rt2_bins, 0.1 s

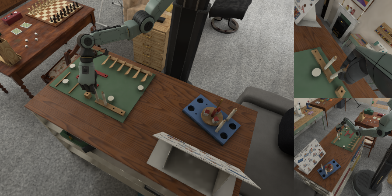R 750 -302 1013, 0 0 -100, 94 33 0, 2, tips 19 40 148, 21 70 150, 8 52 80, -13 50 71. Base. Camera 1226 194 1851, -53 -20 -82, -38 92 2

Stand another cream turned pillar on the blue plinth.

0 125 134 137 128 128 128 255 128 128 128 128 128 128 128 129 127 128 129 127 128 128 128
